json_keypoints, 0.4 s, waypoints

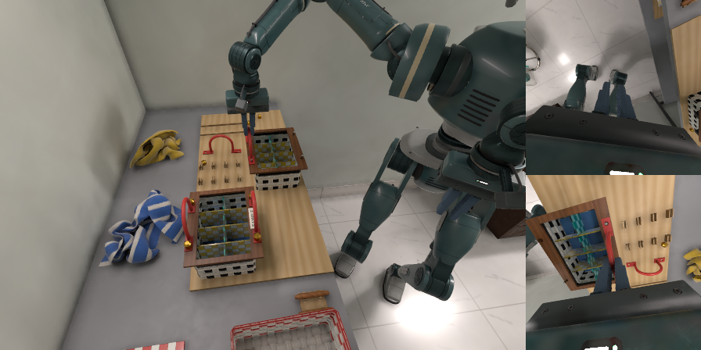R 277 -567 176, -1 0 -100, 60 -80 -1, 8. L 338 -53 204, 0 0 -100, -2 -100 0, 14. Base. Camera 786 -228 614, -60 -35 -72, -50 87 0
{"right": {"points": [278.8, -567.0, 295.8, 268.8, -556.2, 175.9, 285.6, -578.3, 175.7]}, "left": {"points": [338.4, -52.4, 323.7, 337.9, -69.6, 203.8, 338.6, -35.9, 203.7]}, "base": [0.0, 0.0, 0.000]}

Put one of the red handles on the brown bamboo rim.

{"right": {"points": [278.5, -566.7, 296.1, 262.8, -548.4, 176.1, 291.8, -586.3, 176.0]}, "left": {"points": [338.8, -53.3, 323.3, 338.0, -69.7, 203.2, 338.4, -35.9, 203.4]}, "base": [0.0, -0.1, 0.000]}
